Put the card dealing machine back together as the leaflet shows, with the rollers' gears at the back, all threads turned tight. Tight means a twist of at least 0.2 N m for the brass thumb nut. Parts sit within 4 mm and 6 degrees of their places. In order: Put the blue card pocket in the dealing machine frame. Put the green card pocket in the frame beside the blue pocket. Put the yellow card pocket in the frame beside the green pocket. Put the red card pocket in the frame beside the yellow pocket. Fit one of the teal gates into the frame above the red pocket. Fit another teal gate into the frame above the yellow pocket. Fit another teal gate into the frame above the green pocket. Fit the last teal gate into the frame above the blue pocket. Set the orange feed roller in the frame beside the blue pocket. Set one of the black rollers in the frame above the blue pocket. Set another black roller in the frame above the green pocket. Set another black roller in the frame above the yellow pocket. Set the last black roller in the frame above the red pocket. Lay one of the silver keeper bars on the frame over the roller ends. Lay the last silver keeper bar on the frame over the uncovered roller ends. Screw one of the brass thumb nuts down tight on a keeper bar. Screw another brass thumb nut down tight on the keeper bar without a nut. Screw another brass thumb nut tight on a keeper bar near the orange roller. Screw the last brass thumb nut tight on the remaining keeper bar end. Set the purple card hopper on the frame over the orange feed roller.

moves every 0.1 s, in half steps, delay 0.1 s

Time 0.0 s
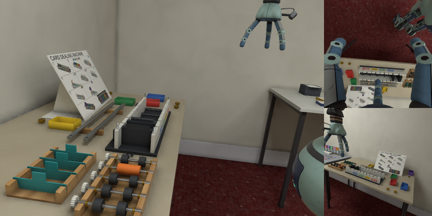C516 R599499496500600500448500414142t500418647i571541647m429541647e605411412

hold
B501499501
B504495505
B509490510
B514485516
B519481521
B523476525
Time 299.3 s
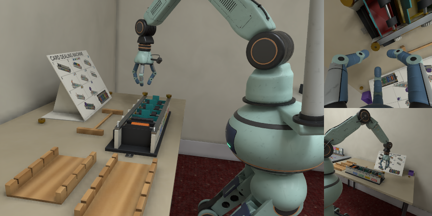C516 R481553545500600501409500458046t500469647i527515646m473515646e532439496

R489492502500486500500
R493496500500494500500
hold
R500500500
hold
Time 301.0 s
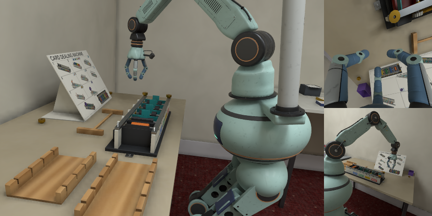C516 R469550565500600501416500445046t500469647i527515646m473515646e523439516

B521464500
B522462500
B522462500
B522462500
B521463500
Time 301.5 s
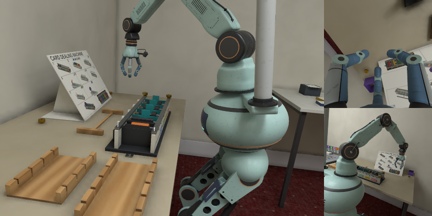C516 R460550587500600500416500445046t500469647i527515646m473515646e514439537

B521464500
B520466501
B519468501
B517471500
B515474500
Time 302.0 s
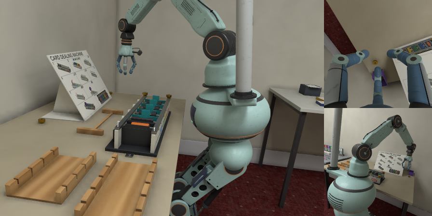C516 R451550607500600500417500445046t500469647i527515646m473515646e505439557

B513478500
B511481500
B509485500
B506489500
B503494500
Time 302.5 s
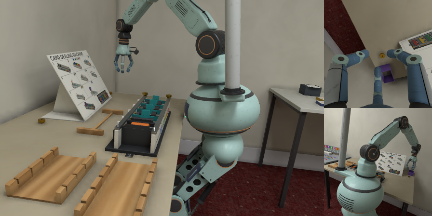C516 R445550619500600500417500445046t500469647i527515646m473515646e500439569

hold
hold
hold
hold
hold
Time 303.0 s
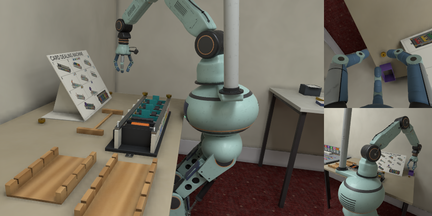C516 R445550620500600500417500445046t500469647i527515646m473515646e499439571

R496506501500494500500
R488516501500486500500
R482526502500478500500
R476534504500472500500
R473538503500468500500
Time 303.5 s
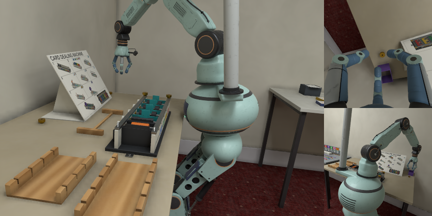C516 R443553620500600500422500437046t500469647i527515646m473515646e497442572

R472540502500466500500
R472540502500466500500
R472540504500464500500
R472540504500464500500
R472540502501464502500
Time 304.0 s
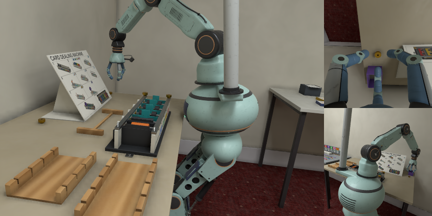C516 R435564621501600500445500416046t500469647i527515646m473515646e491452575

R472540502501466502500
R473538503500466500500
R473538503500468500500
R475536502500470500500
R479528502501476502500
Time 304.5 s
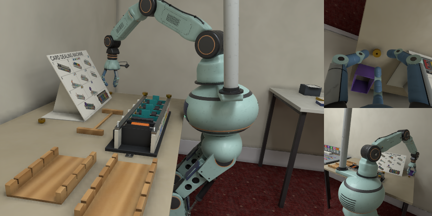C516 R428574622501600500475500403046t500469647i527515646m473515646e485463578

R487516502501484502500
R496508501
hold
R500500500500500500500
hold
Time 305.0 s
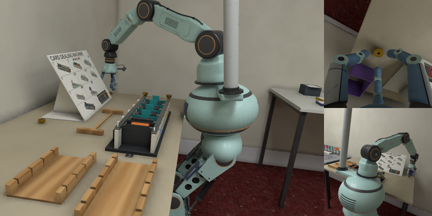C516 R425579622500600500488500401046t500469647i527515646m473515646e483468578

hold
R503506501
R506512501
R504520502
R503524501
R502526499
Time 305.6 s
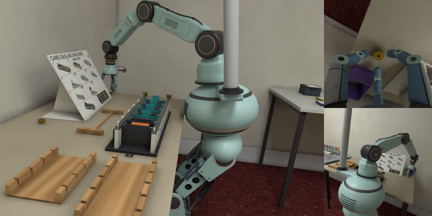C516 R426582622500600500488500401046t500469647i527515646m473515646e483469579

R500524500
R498514501
R500504500
hold
hold
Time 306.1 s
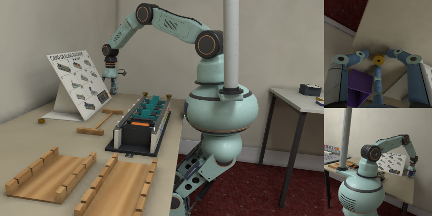C516 R426586622500600500488500401046t500469647i527515646m473515646e482472579

Rt500506500i495497500m505498500
Rt500512500i490494500m510495500
Rt500512500i490494500m510495500
Rt500503499i496498499m503498499
Rt500511496i486492494m513492494
Rt500513494i484491491m516491492
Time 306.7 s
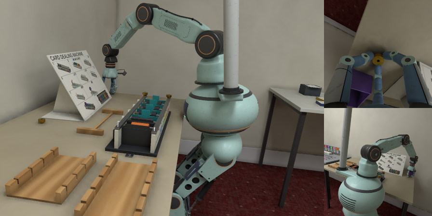C516 R426586622500600500488500401025t500480647i518510647m482511646e482472579

Rt500511496i487493494m513493494
Rt500511495i486492493m515492493
Rt500512495m516491492
Rt500511495m515491492
hold
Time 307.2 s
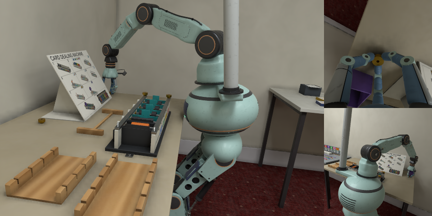C516 R426586622500600500488500401020t500483646i516509645m484510645e482472579

Ri486493493m514491493
hold
hold
Rt500510495i487493493
Rm515492492
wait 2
R500482500
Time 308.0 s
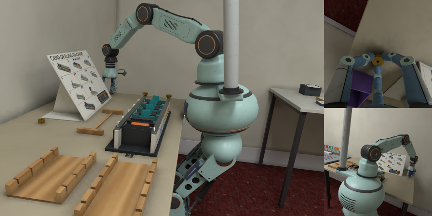C516 R426586622500600500488500401020t500483646i515509645m483510646e482472579

R502460496500498500500t500511495i486492493m516491492
R508440487500494500500
R518430476500490500500i486492492m517491491
R530434459500484500500
R542446444500478500500m516491491
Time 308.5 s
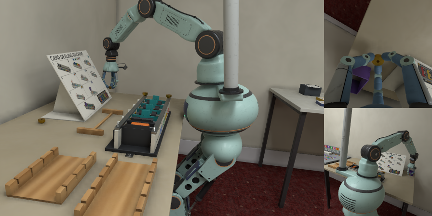C516 R428574620500600500492500400020t500483646i515509645m483510646e485462576

R550462434499474498500
R556472425499470498500
R559484418499466498500
R561492414499464498500
R556494410499464498500
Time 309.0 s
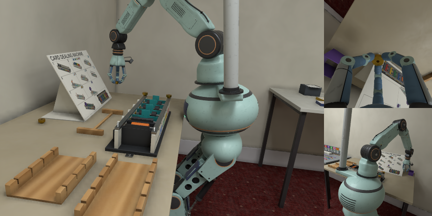C516 R440564604499600501514501401020t500483646i515509645m483510645e493441565

R552494408499466498500
R548496406499464498500
R544496406500464500500
R540496404498464501500i486493493
R539494403497464499500
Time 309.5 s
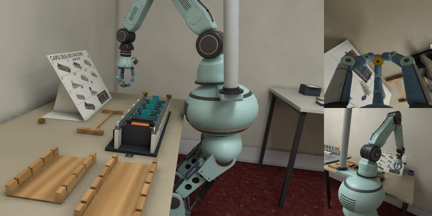C516 R454563579500600501546501411020t500483646i515509645m483510645e501429552

R537494404499464498500
R534496403499466498500
R533496401499466498500
R534496399500464500500
R530496401498464501500
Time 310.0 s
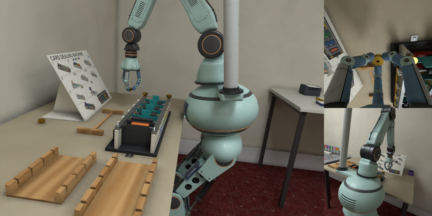C516 R466562550500600500575500434020t500483646i515509645m483510645e506422540

R529494399497464499500
R528494398497464499500
R528496398499464498500
R528496398499464498500
R527494399497466499500
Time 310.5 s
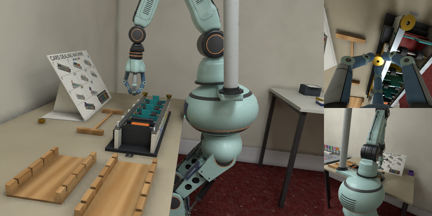C516 R474560522500600501593501463020t500483646i515509645m483510645e511419528

R527494399497466499500
R527496399498464501500
R525496397498464501500
R525496397499464498500
R525496397499464498500
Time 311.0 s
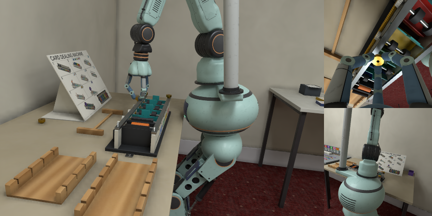C516 R482559495499600500600501496020t500483646i515509645m483510645e515418517

R525496397497464499500
R527496396497466499500
R526496394499466498500
R525496397499464498500
R527494399497464499500
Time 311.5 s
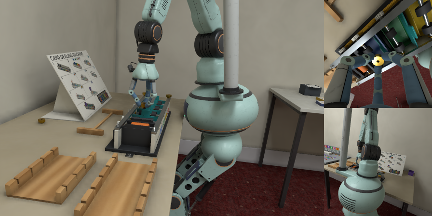C516 R489558467499600500596501529020t500483646i515509645m483510645e516420504

R527494396498464501500i486494493
R527496396500464500500
R527500399499466498500
R524504410497468499500
R517512436498476501500
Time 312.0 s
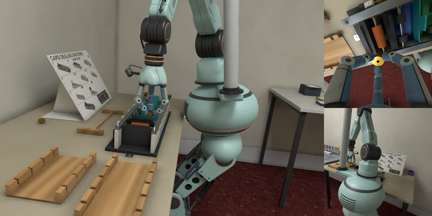C516 R497557440499600500581500559020t500483646i515509645m483510645e518425490

R509518463500488500500
R503514486499496498500
hold
R500500500
R500500500498500501500
